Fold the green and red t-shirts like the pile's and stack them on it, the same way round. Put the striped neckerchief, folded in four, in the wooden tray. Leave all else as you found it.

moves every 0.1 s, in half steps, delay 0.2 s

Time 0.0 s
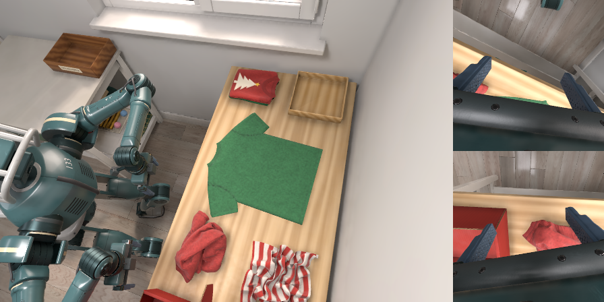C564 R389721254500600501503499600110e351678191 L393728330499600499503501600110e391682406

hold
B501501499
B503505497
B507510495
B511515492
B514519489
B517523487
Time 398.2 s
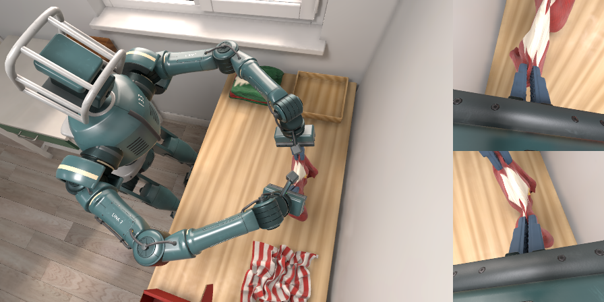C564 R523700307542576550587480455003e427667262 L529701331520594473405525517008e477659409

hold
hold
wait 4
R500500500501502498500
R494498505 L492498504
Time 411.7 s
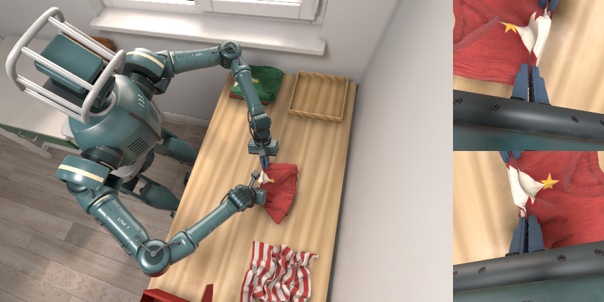C564 R494752323531586541592483466003e422682257 L501753346504589455404516523005e474686439

R473442508502500501500 L472442509
R472436509 L470438508499502502500
R472432509500500500500 L470434508
R472430509500500497500 L473432508498500499500e495460521
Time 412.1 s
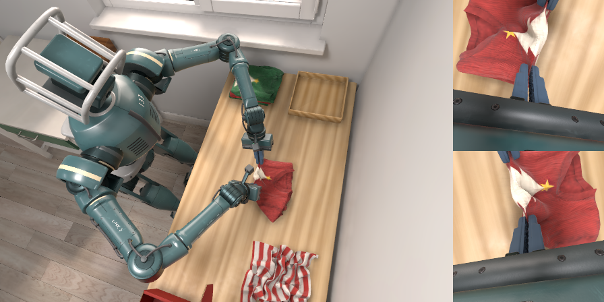C564 R489742325531586541592483465003e419676254 L496742347504589455404516523005e474682444

R473428508499502494500 L473428508498498496500e495458518
R474428506499502494500 L473428508499498494500
R477428508498500496500 L477428506499500494500
R484430506498500496500 L485430504499500494500
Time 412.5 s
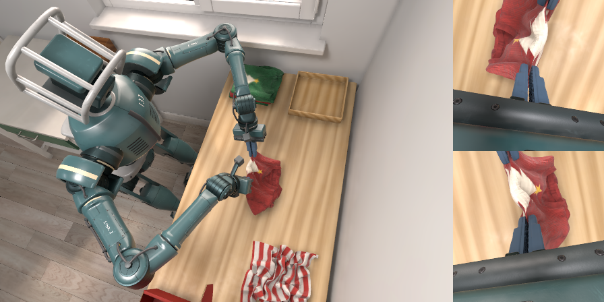C564 R483726326534585540591480465003e415668250 L490727349506589454404518523005e473674448

R500434500497502493500e490462498 L500434500499498494500
R519440494499502492500 L519442494497498493500
R540464489499502492500 L540466489496498492500
R555494484497502491500 L556492483495498489500
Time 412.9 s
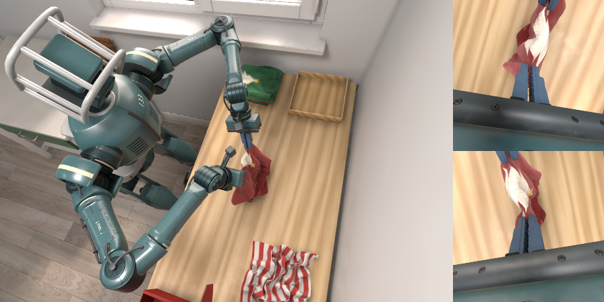C564 R481712327538584538590476464003e412660249 L488712350510588453405523521005e472668451

R564520481496502488500 L563518480496498488500
R566532478496504488500 L565532480496498488500
R566536478496504488500 L568536479496498488500
R568534479496504488500 L571534479495496487500
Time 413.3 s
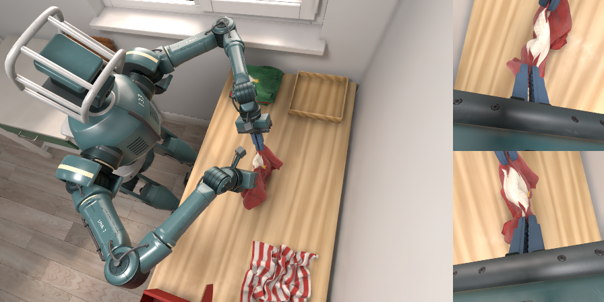C564 R493711323544582536588469463003e415660251 L500712346517585451407530520005e473668447

R568532479498504486500e520518516 L568532479495496487500
R560532481496504485500 L560532481495498487500
R531546490 L531544490497498491500
R500560500 L500558500e499520502
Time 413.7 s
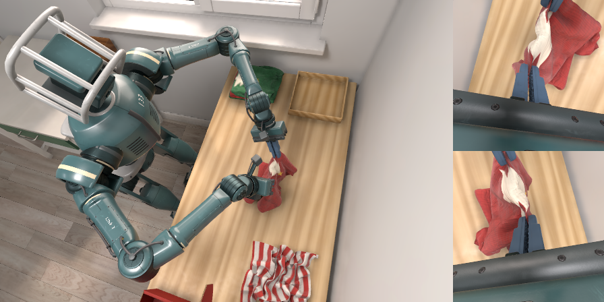C564 R507719319553578533583460462003e420665254 L514719341526582448409539516005e475672442

R478564507502498501500 L477564508502500501500
R466562510503498507500 L466562513503502507500
R456556514504498512500 L456558514504502512500
R450554516502496514500 L451554515504504515500
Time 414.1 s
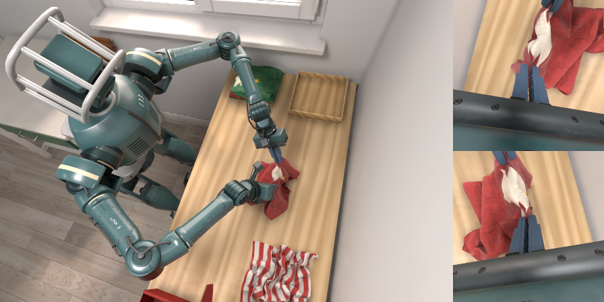C564 R507731319554578532583459462003e421671255 L514731342527581448410540516005e475677441

R448554515505494518500 L448554515506504516500
R451554515505494521500e497514498 L451554517508504520500
R458548515505494521500 L458548515507504522500
R465540512506494519500 L466540510506506519500
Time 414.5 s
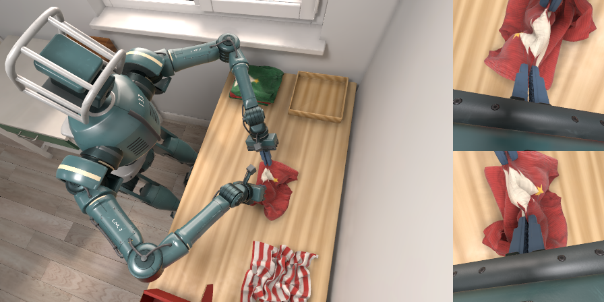C564 R496743322544582536588470463003e420676254 L504743345517585451406530519005e474682443

R473530508504496515500 L474528506504504515500
R482520505502498511500 L482518505505502511500
L491510503
hold
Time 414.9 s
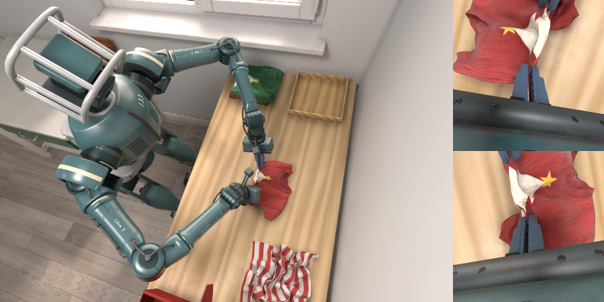C564 R489750324532586540592482465003e420679254 L497751347504589454404517523005e474685443

R500500500
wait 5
R500500500502500501500
hold
hold
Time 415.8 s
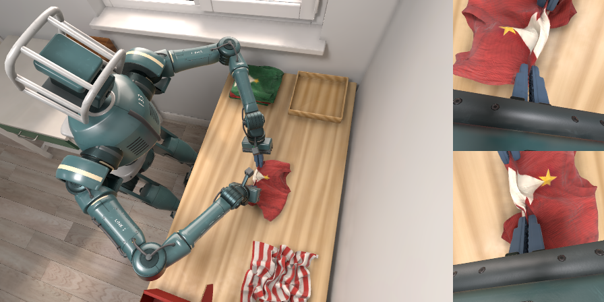C564 R489751325531586541592483466003e420679255 L496751347503589455404516524005e474685443

hold
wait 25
R500500500500500500510 L500500500499500502510
R500500500500500500506 L500500500499500502504
hold
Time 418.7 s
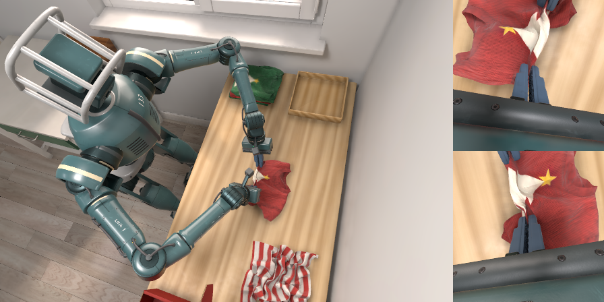C564 R489751325531586541592484465003e420680255 L496751347503589455404516524005e474685443

hold
R500500500500500500497
hold
R500500500500500500505
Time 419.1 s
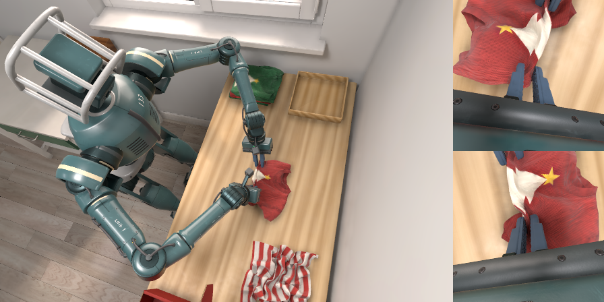C564 R489751325531586541592484465008e420680255 L496751347503589454404515523015e473685443

hold
R500500500500500500508 L500500500500500500507
L500498500
hold
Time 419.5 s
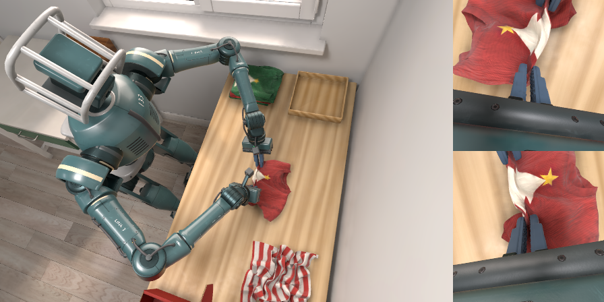C564 R489751325531586541592484465008e420680255 L496751347503589454404515523008e473685443

hold
R500498500500500500507 L500500500500500500507
hold
R500496500500500500503 L500498500500500500503
